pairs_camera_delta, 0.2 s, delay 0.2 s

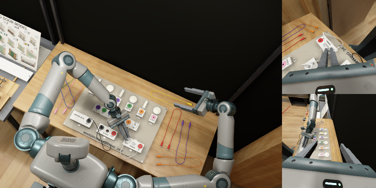R 215 17 1528, -72 -21 66, 57 -72 40, 100. L -84 263 1743, 34 84 42, -81 49 -32, 11. Base. Camera 1751, 11 -42 -90

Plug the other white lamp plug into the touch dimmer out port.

R: position x=+0 y=+0 z=+0 rotation rx=+0.0 ry=-0.1 rz=+0.0 | L: position x=-2 y=+5 z=+11 rotation rx=+0.3 ry=-0.4 rz=+0.1 grip=-10 | base forward=+0 left=+0 turn_left=+0.0
